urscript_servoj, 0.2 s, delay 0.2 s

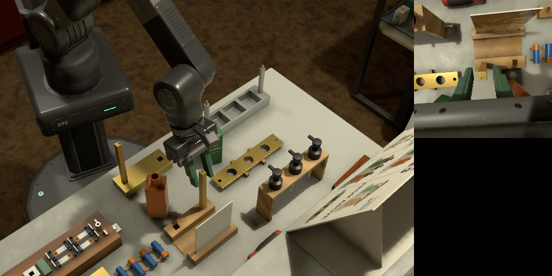R joints -27 36 99 -7 28 15, 546 160 145, 30 9 -95, 29 -96 0, 30. Torso joints 483. Camera 1202 -127 1128, -58 27 -77, 41 91 0
servoj([-0.4669, 0.6235, 1.7282, -0.1140, 0.4806, 0.2646])
rq_move(186)
set_torso([0.483])

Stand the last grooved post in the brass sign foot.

servoj([-0.4630, 0.6882, 1.7230, -0.1274, 0.4182, 0.2761])
